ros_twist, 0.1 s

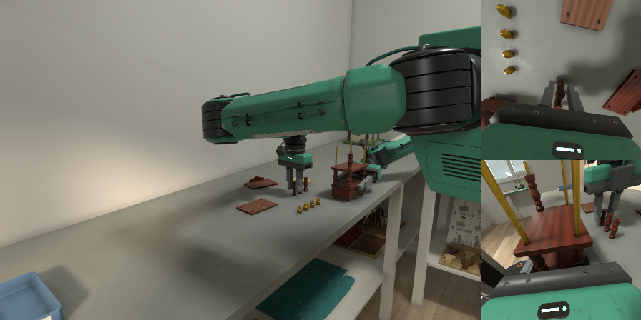R 467 -73 43, -17 95 -26, 98 17 1, 72. L 579 68 31, 0 0 -100, 98 17 0, 26. Base. Camera -189 743 371, 83 -50 -23, -52 -85 -3

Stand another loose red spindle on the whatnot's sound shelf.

right_twist: {linear: {x: 0.000, y: 0.000, z: 0.000}, angular: {x: 0.00, y: 0.00, z: 0.00}}
right_gripper: {position: 0.062}
left_twist: {linear: {x: -0.001, y: -0.004, z: 0.002}, angular: {x: 0.01, y: 0.02, z: -0.01}}
left_gripper: {position: 0.000}
cmd_vel: {linear: {x: 0.000, y: 0.000}, angular: {z: 0.00}}
